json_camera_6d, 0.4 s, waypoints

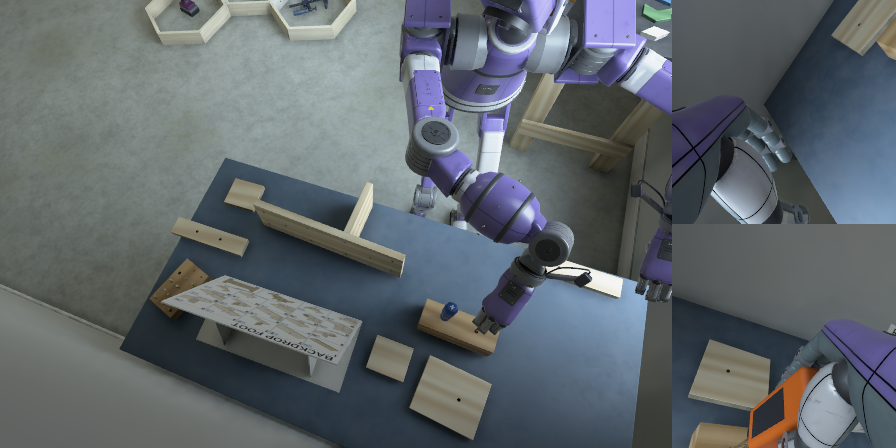R 344 202 924, 9 45 89, -69 67 -27, 34, tips -1 19 122, 18 65 124, 5 71 125, -10 74 122. L 642 110 893, 40 44 80, 44 -86 26, 44, tips 15 -17 124, 21 -76 125, 4 -76 126, -13 -76 122. Base. Camera 1194, -8 -41 -91
{"right": {"position": [0.344, 0.202, 0.924], "rotation": [0.717, 0.592, -0.368, -0.691, 0.670, -0.271], "gripper": 0.034, "thumb": [-0.001, 0.019, 0.122], "index": [0.018, 0.065, 0.124], "middle": [0.005, 0.071, 0.125], "ring": [-0.010, 0.074, 0.122]}, "left": {"position": [0.642, 0.110, 0.893], "rotation": [-0.804, -0.256, 0.537, 0.444, -0.858, 0.256], "gripper": 0.044, "thumb": [0.015, -0.017, 0.124], "index": [0.021, -0.076, 0.125], "middle": [0.004, -0.076, 0.126], "ring": [-0.013, -0.076, 0.122]}, "base": [0.000, 0.000, 0.000]}

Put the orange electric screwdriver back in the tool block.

{"right": {"position": [0.345, 0.206, 0.935], "rotation": [0.722, 0.587, -0.366, -0.686, 0.673, -0.276], "gripper": 0.018, "thumb": [0.019, 0.072, 0.098], "index": [0.020, 0.037, 0.111], "middle": [0.005, 0.053, 0.118], "ring": [-0.009, 0.068, 0.120]}, "left": {"position": [0.642, 0.109, 0.893], "rotation": [-0.804, -0.256, 0.537, 0.444, -0.858, 0.256], "gripper": 0.044, "thumb": [0.015, -0.016, 0.124], "index": [0.021, -0.076, 0.125], "middle": [0.004, -0.076, 0.125], "ring": [-0.013, -0.077, 0.122]}, "base": [0.000, 0.000, 0.000]}
